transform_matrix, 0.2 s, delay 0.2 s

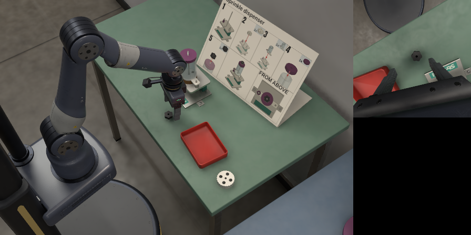R 427 -98 70, -7 3 -100, 36 93 1, 79. Camera -181 -878 1361, 37 46 -81, 73 -68 -5
matrix: -0.932 0.356 -0.066 0.427 0.355 0.934 0.033 -0.098 0.073 0.007 -0.997 0.070; gripper: 0.079

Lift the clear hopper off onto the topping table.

matrix: -0.527 0.831 -0.179 0.444 0.785 0.556 0.274 -0.152 0.327 0.004 -0.945 0.135
